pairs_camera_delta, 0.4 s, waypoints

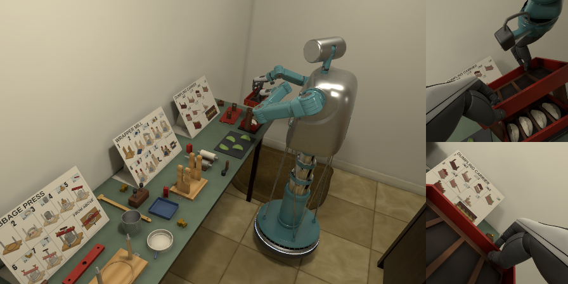R 297 -362 2263, -23 74 63, -86 -46 23, 0, tips 16 38 124, 17 53 126, 6 45 62. L 328 -265 2126, -13 60 79, 88 44 -19, 1, tips 15 -39 124, 20 -54 125, 4 -55 125. Base. Camera 1175, 7 -82 -56

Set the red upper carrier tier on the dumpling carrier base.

R: position x=-6 y=+56 z=+38 grip=+1 thumb thumb_x=+3 thumb_y=+17 thumb_z=-6 index index_x=+3 index_y=-19 index_z=-9 middle middle_x=+0 middle_y=+0 middle_z=+0 | L: position x=-5 y=+55 z=+38 rotation rx=+0.1 ry=-0.1 rz=-0.2 grip=-1 thumb thumb_x=+4 thumb_y=-16 thumb_z=-6 index index_x=+0 index_y=+11 index_z=-5 middle middle_x=+0 middle_y=+7 middle_z=-3
